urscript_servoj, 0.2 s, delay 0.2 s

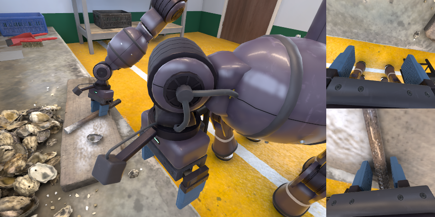R joints 58 39 -9 34 65 -37 -51, 662 -482 53, 27 12 -96, 39 -92 -1, 38. L joints 65 8 -15 83 7 -98 31, 687 40 261, -1 0 -100, 0 -100 0, 94. Torso joints 23. Camera 814 186 517, -49 -67 -56, -83 56 6
servoj([1.0102, 0.6738, -0.1644, 0.5883, 1.1362, -0.6501, -0.8898]) # right
rq_move(151) # right
servoj([1.1379, 0.1427, -0.2622, 1.4502, 0.1265, -1.7133, 0.5386]) # left
rq_move(0) # left
set_torso([0.023])

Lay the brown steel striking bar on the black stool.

servoj([1.0737, 0.6569, -0.1721, 0.4985, 1.1343, -0.6499, -0.9182]) # right
servoj([1.1383, 0.1430, -0.2613, 1.4496, 0.1272, -1.7133, 0.5381]) # left
